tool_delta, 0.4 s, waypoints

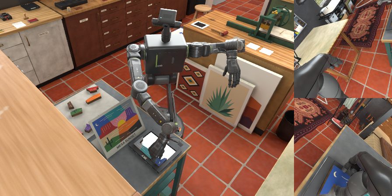R 75 1158 700, 0 100 0, -70 0 -71, 22, tips 15 21 124, 15 71 125, 7 45 63, -10 43 56, -22 41 51. L 531 872 1113, 0 100 1, -11 -1 99, 96, tips 15 12 123, 21 -106 124, 4 -106 125, -13 -107 122, -28 -104 102. Base. Camera 1913, 1 68 73, 100 -1 0

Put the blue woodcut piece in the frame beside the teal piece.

R500501500500500500504t500497500i500503500m500500501r500500500l501500500 L500500500500500500500 B500500500
